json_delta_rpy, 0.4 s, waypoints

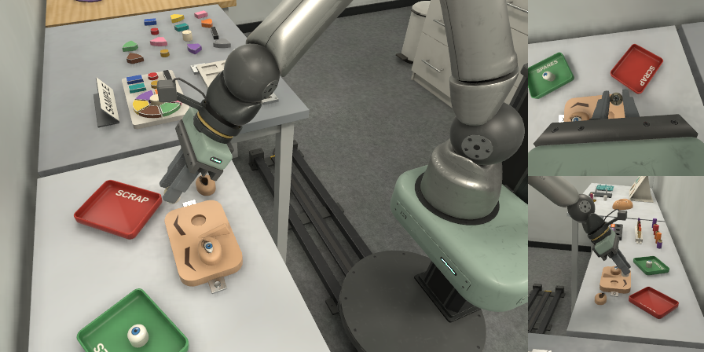R 598 -82 82, 63 -1 -77, -3 -100 0, 23. Camera 619 379 513, -27 -68 -68, -93 37 0

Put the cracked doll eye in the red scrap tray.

{"arm": {"position": {"x": 63.2, "y": -43.0, "z": -12.6}, "rotation": {"roll": 0.0, "pitch": 0.0, "yaw": -2.9}, "grip": 0.16}}
